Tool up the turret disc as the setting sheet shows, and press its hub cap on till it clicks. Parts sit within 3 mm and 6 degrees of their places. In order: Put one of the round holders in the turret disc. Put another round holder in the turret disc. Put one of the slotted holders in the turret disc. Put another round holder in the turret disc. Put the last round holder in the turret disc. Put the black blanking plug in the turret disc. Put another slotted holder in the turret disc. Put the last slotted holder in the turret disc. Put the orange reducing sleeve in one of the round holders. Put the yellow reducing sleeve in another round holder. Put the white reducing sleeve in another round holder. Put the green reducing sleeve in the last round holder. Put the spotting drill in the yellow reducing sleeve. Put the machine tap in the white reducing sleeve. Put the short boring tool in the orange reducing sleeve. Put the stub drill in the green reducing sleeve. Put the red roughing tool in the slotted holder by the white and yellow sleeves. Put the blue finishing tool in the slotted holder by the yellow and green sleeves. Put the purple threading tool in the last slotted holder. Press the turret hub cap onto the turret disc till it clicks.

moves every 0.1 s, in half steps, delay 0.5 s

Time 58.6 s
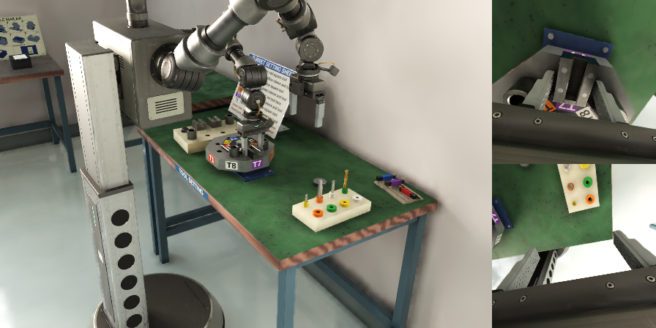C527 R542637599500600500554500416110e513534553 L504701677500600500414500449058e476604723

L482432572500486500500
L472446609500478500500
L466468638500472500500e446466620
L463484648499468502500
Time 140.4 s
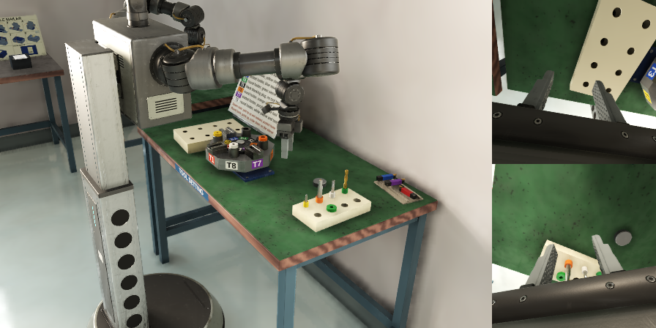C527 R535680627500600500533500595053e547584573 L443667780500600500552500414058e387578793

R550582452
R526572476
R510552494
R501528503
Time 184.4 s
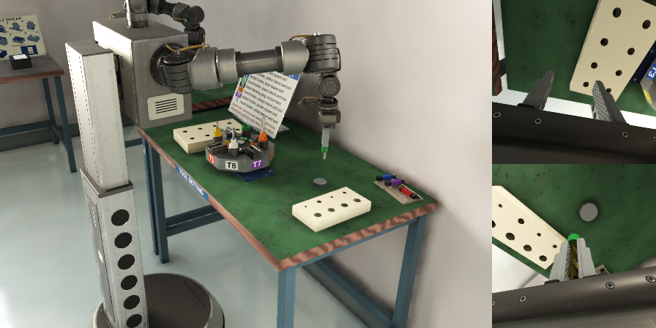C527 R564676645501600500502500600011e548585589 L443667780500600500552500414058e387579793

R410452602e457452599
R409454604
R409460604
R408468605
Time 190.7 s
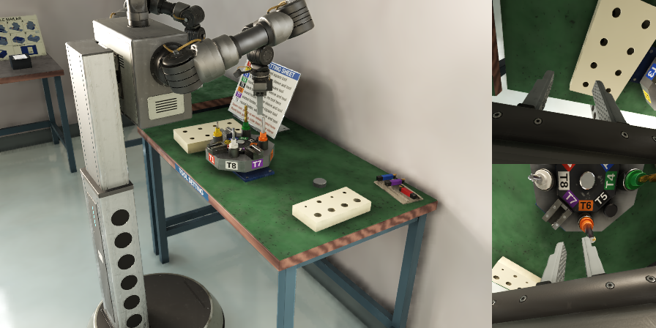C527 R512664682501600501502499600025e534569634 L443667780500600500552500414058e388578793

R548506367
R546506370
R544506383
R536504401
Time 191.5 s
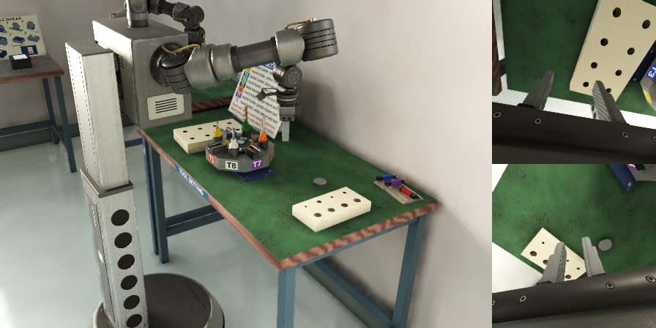C527 R532667628500600501502499600025e545573577 L443667780500600500552500414058e387578793

hold
hold
hold
hold
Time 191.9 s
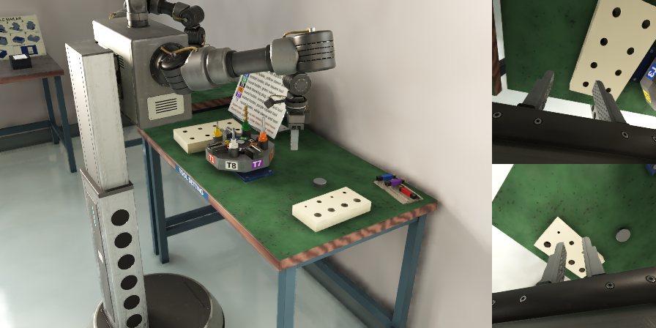C527 R537667615500600501502499600025e541576559 L443667780500600500552500414058e387578793

hold
R501500503
hold
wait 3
B500500504
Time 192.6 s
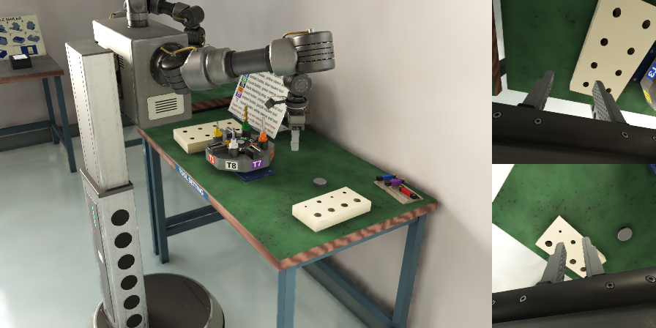C527 R537667614500600500502500600025e541576558 L443667780500600500552500414058e387578793

B500500510
B500500518
B500500525
R499500502 B500500532
R499500502 L497500501 B500500538
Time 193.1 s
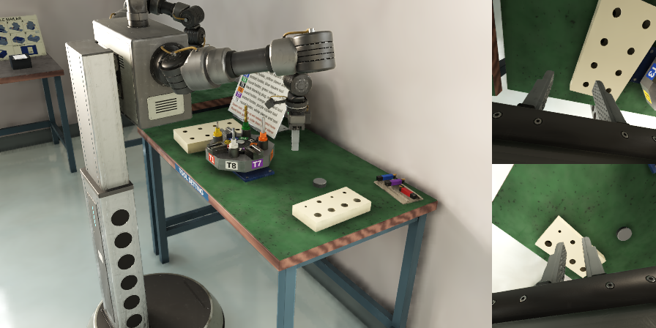C527 R537667615500600500502500600025e541576558 L443667780500600500552500414058e387578793

R499500502 L497500501 B500500545
L497500501 B500500550
B500500555
B500500561
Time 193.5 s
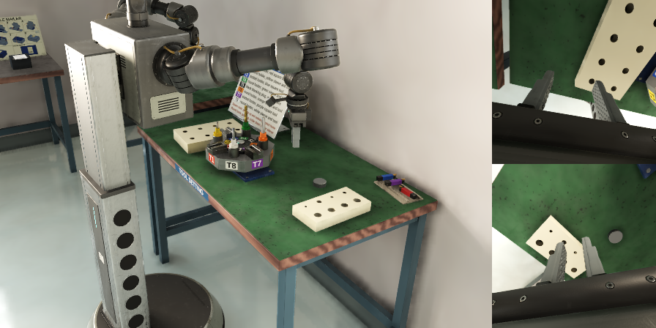C527 R538667622500600500496500600025e544576565 L434667782500600500557500418058e380578792

R499500502 L498500499 B500500566
B500500570
R499498502500498500500 B500500574
B500500577
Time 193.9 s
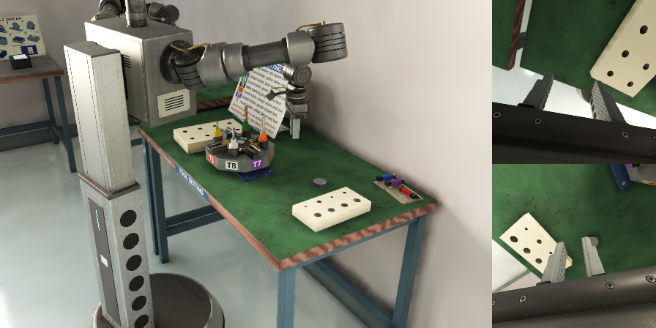C527 R539667641500600500482500598025e552576584 L413667784500600500567500426058e360578788

L498500499 B500500579
B500500582
B500500584
B500500584
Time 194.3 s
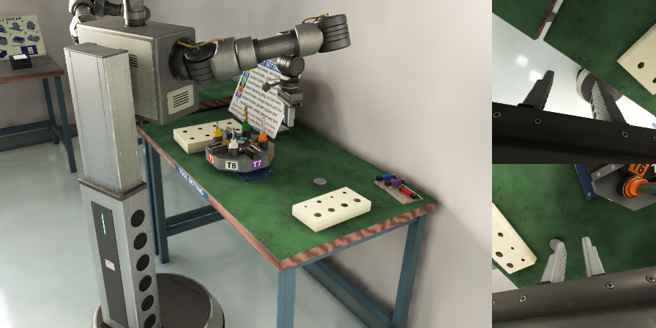C527 R535668669500600500462500593025e560576614 L383667783500600500581500441058e331579776

B500500584
B500500584
B500500583
B500500581
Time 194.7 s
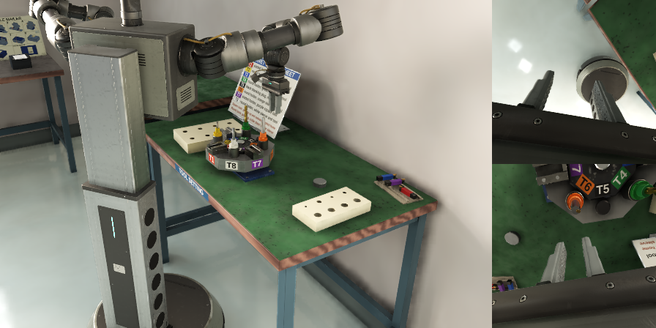C527 R523667700500600500441500580025e561576652 L348667774500600500593500463058e299579754

B500500580
B500500577
B500500572
B500500569
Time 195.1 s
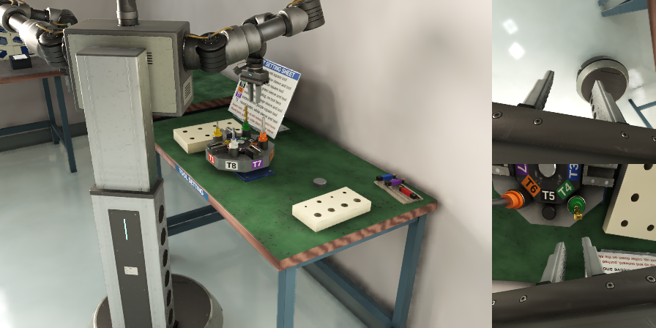C527 R503667728500600500422500563025e551576691 L315667755500600500599500487058e273579724

B500500565
B500500559
R501500498 B500500553
B500500549
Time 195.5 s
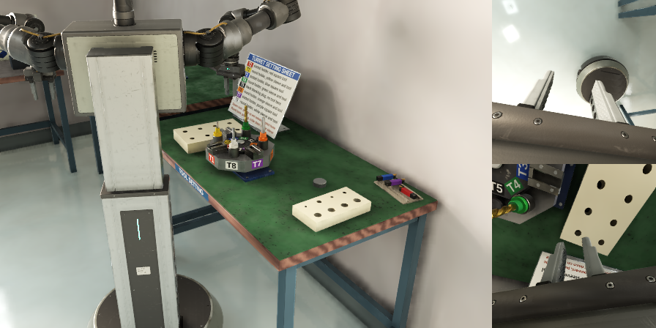C527 R479667748500600500410500543025e534576725 L290668731500600500599500511058e256579690

R503500499 L502498501 B500500543
B500500536
L501500503 B500500529
B500500522
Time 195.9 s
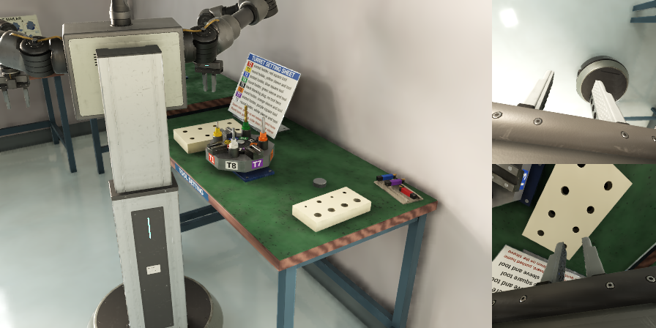C527 R456667760500600500403500525025e514576748 L274668707500600500595500530058e248579660

B500500515
R504502500500502500500 L502498501 B500500508
hold
R503500499
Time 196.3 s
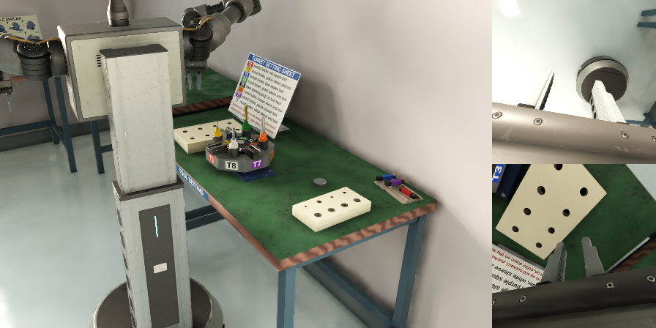C527 R440667766500600500401500512025e496576764 L266667689500600500591500542058e246579636

L502500501
hold
hold
hold
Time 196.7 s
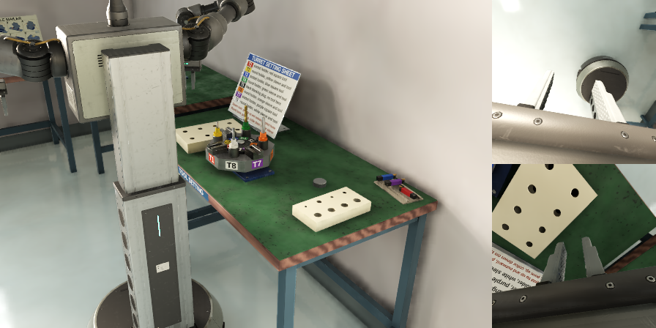C527 R436667767500600500400500510025e493576766 L264667685500600500589500545058e246578631

B499500500
B493500500
B482500500
B468500500
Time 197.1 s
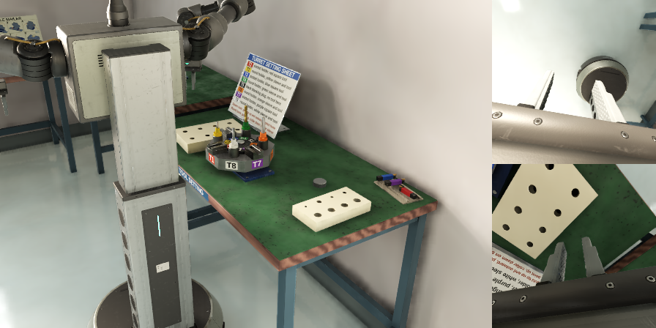C527 R436667767500600500400500510025e493576766 L264667686500600500589500545058e246578631

B456500500
B447500500
B441500500
B438500501
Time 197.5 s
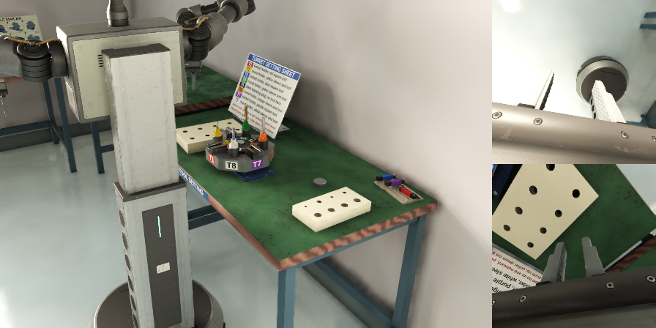C527 R437668766500600500400500510025e493576765 L265668685500600499589500545058e247578631

B439500501
B442500500
B446500500
B455500500
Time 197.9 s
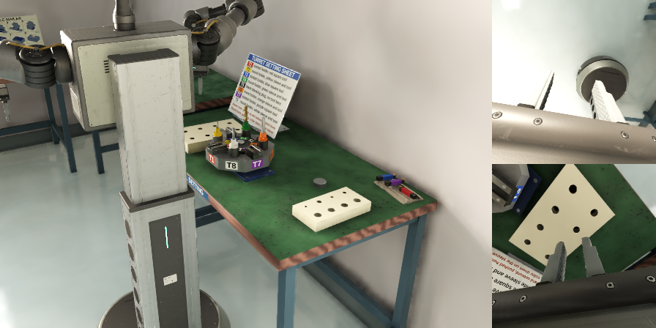C527 R448667744500600500400500510025e505576744 L277667663500600500589500545058e259578609

B466500500
B480500500
B492500500
hold
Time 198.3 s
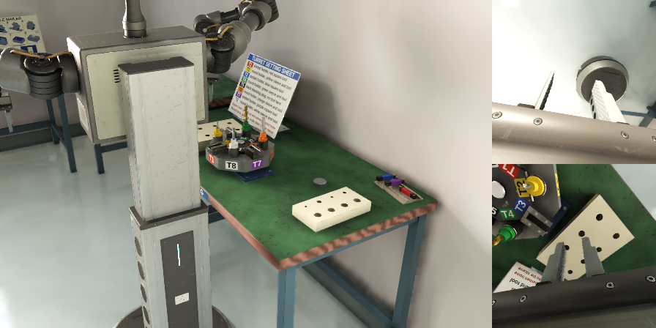C527 R459667724500600500400500510025e514576727 L287667643500600500589500545058e268578592

hold
hold
hold
hold
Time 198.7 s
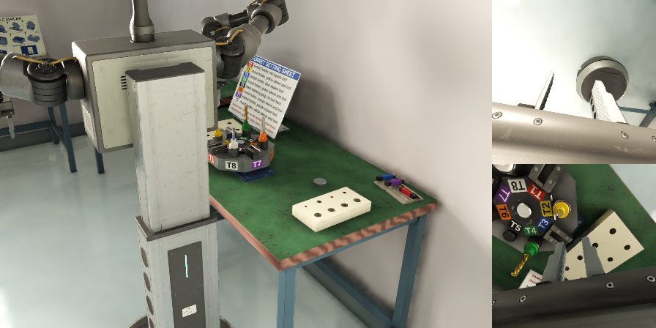C527 R466667712500600501400500510025e521576713 L294667631500600500589500545058e275578578

hold
hold
B500500499
B500500492
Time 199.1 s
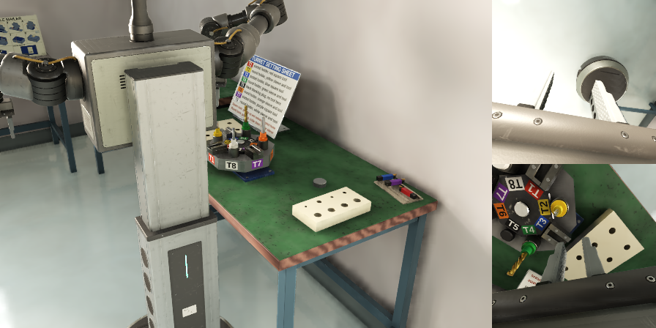C527 R465667714500600500400500510025e521576713 L293668632500600500589500545058e275578578

B500500481
R503500499 L502498501 B500500467
B500500455
L504498505 B500500444
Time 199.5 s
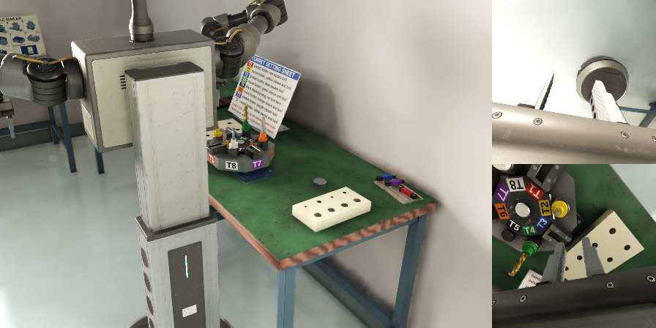C527 R465667714500600500400500510025e521576713 L293667632500600500589500545058e275578578

R504500500 B500500436
L502500501 B500500429
B500500426
R501500498 B500500424
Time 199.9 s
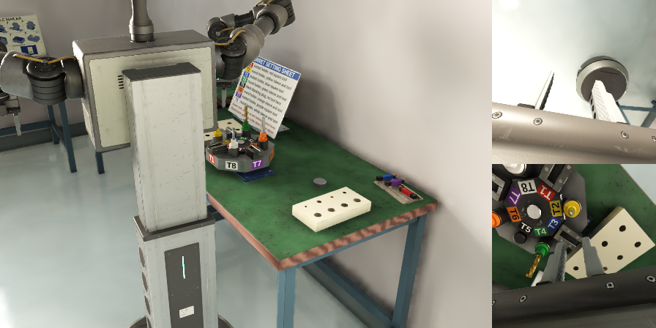C527 R476667710500600500402500518025e533576705 L298667644500600500593500537058e276578592

B500500424
B500500427
B500500433
B500500440
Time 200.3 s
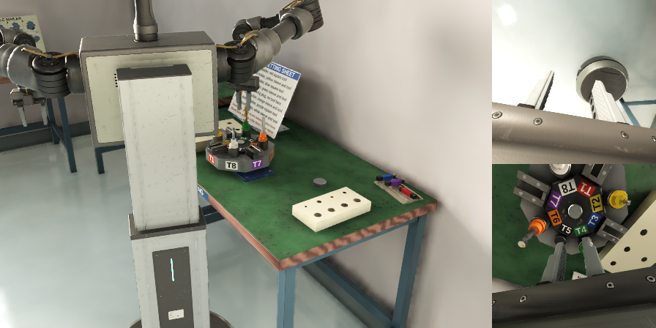C527 R499667700500600500407500536025e550576688 L312667668500600500598500520058e279578616

B500500449
B500500460
L498500499 B500500473
R496498503 L496500498 B500500485
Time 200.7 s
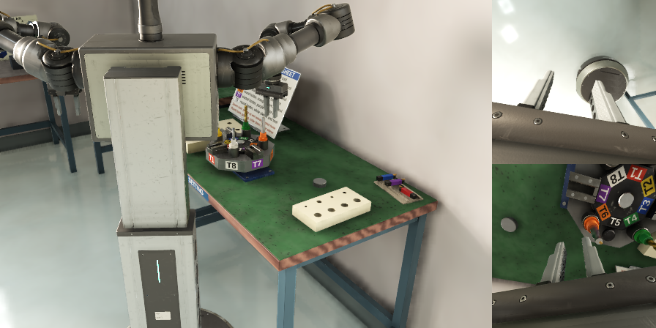C527 R526667680500600500418500558025e574576652 L336667695500600500600500495058e294578657

L495500497
hold
hold
hold
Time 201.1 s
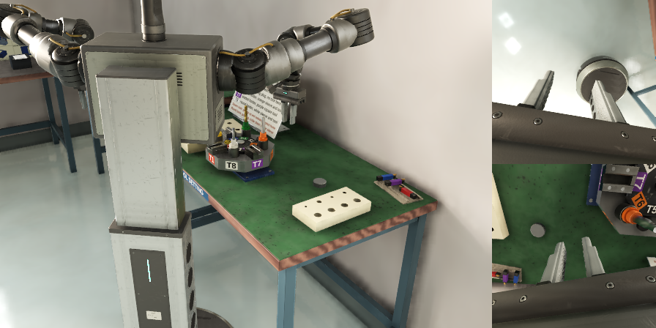C527 R537667669500600500426500567025e581576636 L351667706500600500599500483058e303578672

hold
R514504499500502500510
R531510496500504500500
R562522494500508500500
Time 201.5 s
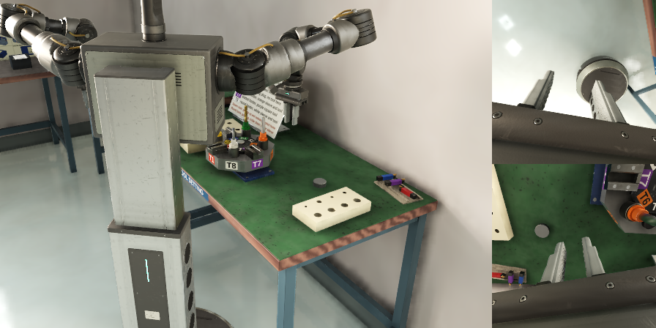C527 R538667667500600500427500568025e582576632 L352667707500600500598500481058e305579675

R590532493500512500500
R614538490500514500500
R627542490500518500500e533536425
R633544489500520500500e524532433
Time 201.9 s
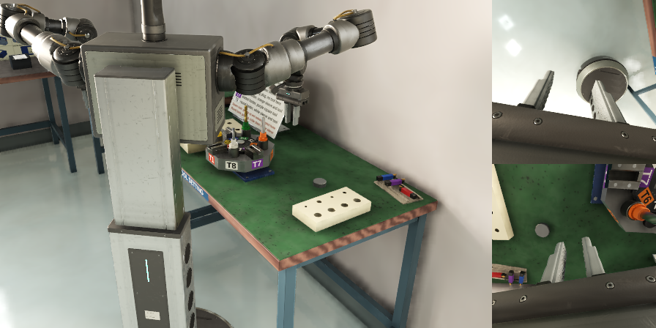C527 R539668667500600500427500569025e583576632 L352667707500600500598500481058e305579675

R633546489500524500500e517530446
R632544490501524498500e512528461
R632544490501526498500e510528469
R634546489501526498500e505532487
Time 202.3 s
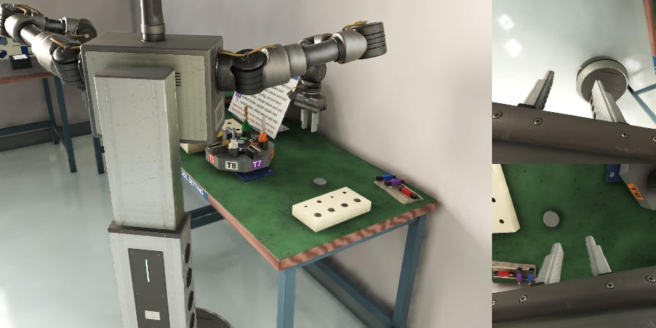C527 R558674666500600500433500574035e589583621 L352667707500600500598500481058e305579675

R636546490501526498500e504534497
R633544491501524498500e499530515
R631544492501522498500e494534533
R625546494501518498500e490538553
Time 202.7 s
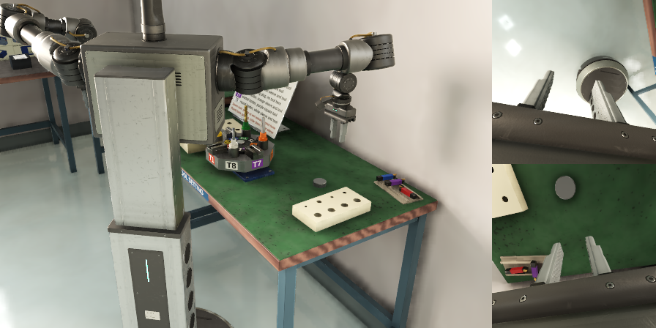C527 R584683664499600500446500584035e593589610 L352667707500600500598500481058e305578675

R616550494501516498500e480546568
R497498501500500500500
hold
hold
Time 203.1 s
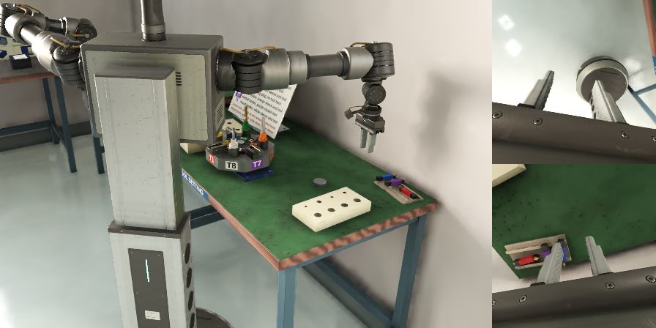C527 R611692662499600500461500592035e593595609 L352667707500600500598500481058e305578675

hold
hold
R502504488502516501500
R508506472503534499500
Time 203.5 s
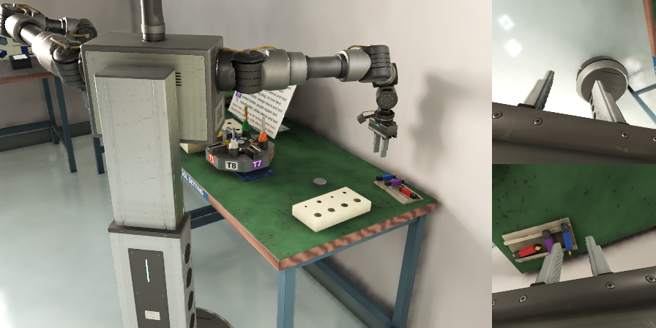C527 R619695661500600500466500594035e592599613 L352667707500600500598500481058e305578675

R518510457501554498500
R522512455500568500500
R523514456500576500500
R521512459500578500500
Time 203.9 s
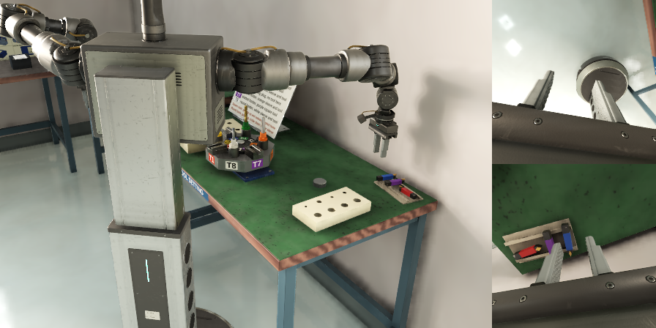C527 R619695661499600499466500594035e592599613 L352667707500600500598500481058e305578675

R524510463500578500500
R526512464499578502500
R531516467500578500500
R536520467500576500500
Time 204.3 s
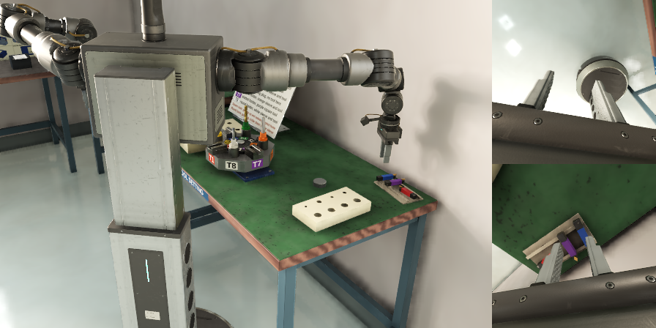C527 R623697653500600500505500600035e594600607 L352667707500600500598500481058e305578675

R537530468500570500500
R537540472500560500500
R528540485500536500500
R520532497
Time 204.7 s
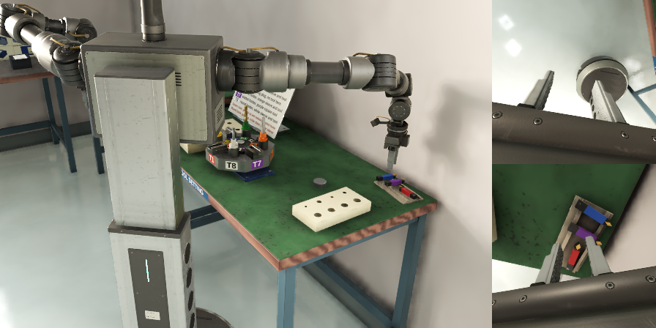C527 R629700645500600500561500579035e594603602 L352667707500600500598500481058e305578675

hold
R504506502
R500500500
hold
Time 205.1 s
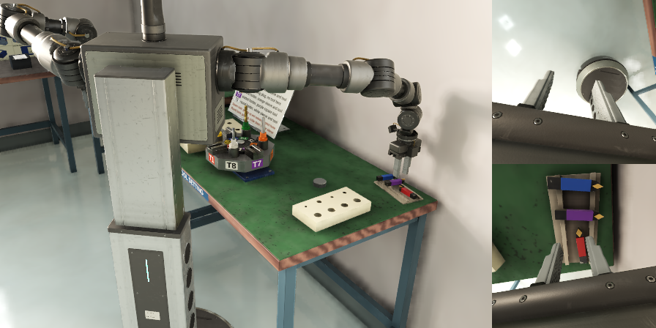C527 R635707640499600500586500550035e594606603 L352667707500600500598500481058e305578675

hold
hold
R500512500498500499500
R500524500
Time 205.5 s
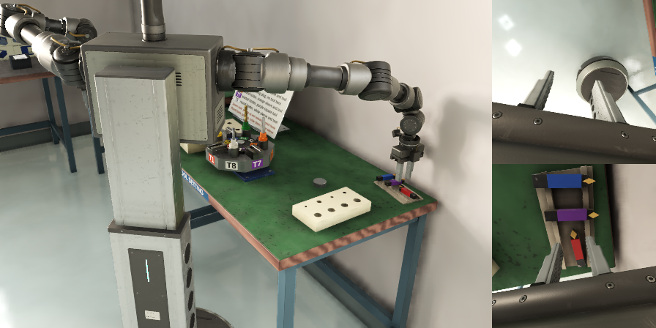C527 R637710640499600501588500548035e593610607 L352667707500600500598500481058e305578675

R500536500
R501538498
R500532500
R500520500
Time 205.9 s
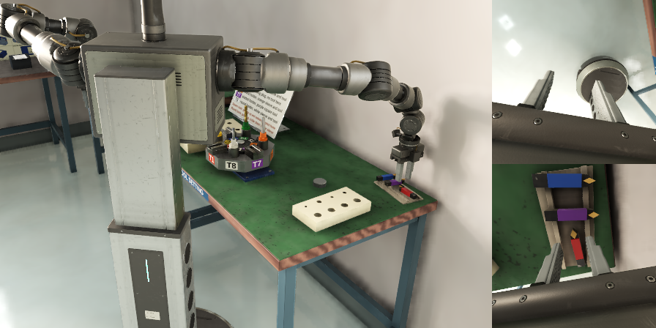C527 R637710640500600501588500548035e593610607 L352667707500600500598500481058e305578675

R500510500e499500506
hold
hold
R500498500500500500465
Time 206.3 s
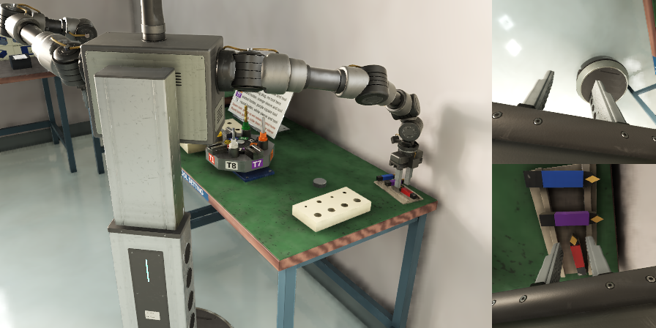C527 R637717640500600500588500548035e591614610 L352667707500600500598500481058e305578675

hold
hold
hold
hold
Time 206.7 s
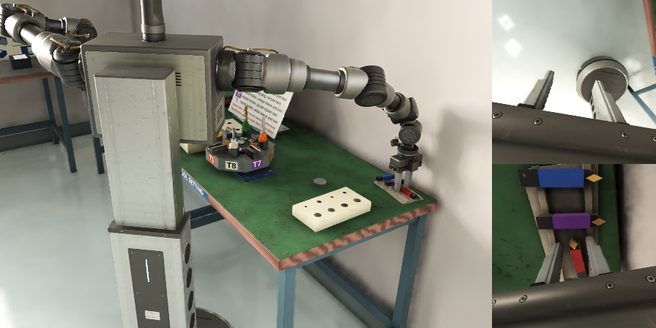C527 R637719640500600500588500548035e591615612 L352667707500600500598500481058e305578675

hold
hold
hold
R500484500
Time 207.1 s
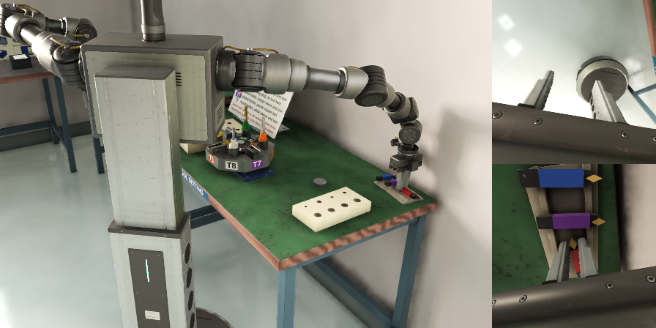C527 R637719640500600500588500548015e591615612 L352667707500600500598500481058e305578675

R496466500
R478442504500496500500
R451426511500488500500
R415424519500480500500
R388432524499474502500
R369442530499470502500
R366450531499468502500
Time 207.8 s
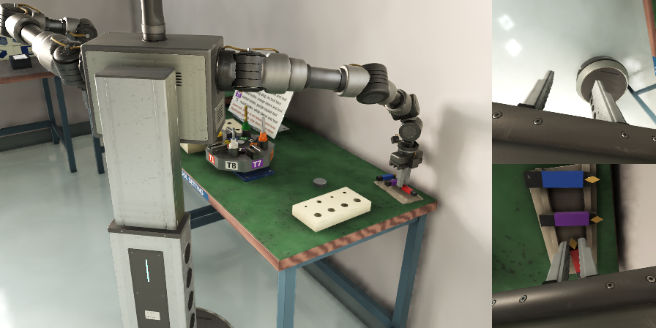C527 R637715640500600500587500549014e592613610 L352667707500600500598500481058e305578675

R363454532499466502500
R363454532499464502500
R363454532499462502500
R362454529499460502500e499486540
